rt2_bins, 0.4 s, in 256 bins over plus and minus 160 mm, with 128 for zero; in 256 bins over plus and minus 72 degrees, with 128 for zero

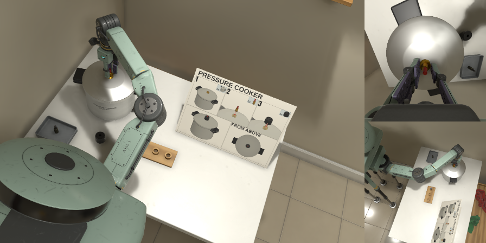R 806 216 955, 0 0 -100, -99 13 0, 26. Base. Camera -121 -265 2185, 56 9 -83, 34 -93 13

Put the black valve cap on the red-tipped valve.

0 128 128 158 128 128 127 183 128 128 128
